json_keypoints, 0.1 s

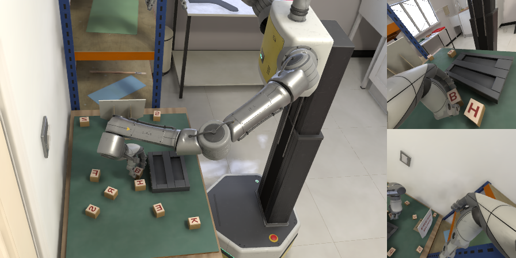R 537 3 567, 0 0 -100, 100 0 0, 104, tips 9 -10 133, 25 112 135, 7 113 135, -11 113 131. L 635 292 45, -14 7 -99, 45 90 0, 36, tips 14 -22 134, 26 -74 135, 7 -73 135, -11 -43 71. Base. Camera 665 1360 1223, -15 -73 -66, -99 11 10
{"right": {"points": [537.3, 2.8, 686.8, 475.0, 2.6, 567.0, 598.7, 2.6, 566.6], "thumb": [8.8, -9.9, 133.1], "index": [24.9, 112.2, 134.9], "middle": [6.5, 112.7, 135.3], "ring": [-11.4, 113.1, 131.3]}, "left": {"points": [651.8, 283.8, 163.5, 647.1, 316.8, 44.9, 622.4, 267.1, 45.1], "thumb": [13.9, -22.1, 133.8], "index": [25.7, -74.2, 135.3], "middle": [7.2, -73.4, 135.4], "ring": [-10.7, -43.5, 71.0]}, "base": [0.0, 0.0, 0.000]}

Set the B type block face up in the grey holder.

{"right": {"points": [536.8, 3.1, 686.9, 474.6, 2.8, 567.1, 598.3, 2.9, 566.8]}, "left": {"points": [650.6, 283.9, 192.4, 642.4, 309.6, 73.8, 624.7, 274.6, 73.9], "thumb": [15.4, -38.5, 130.8], "index": [24.7, -66.9, 133.5], "middle": [6.1, -68.6, 133.6], "ring": [-10.7, -43.4, 68.5]}}
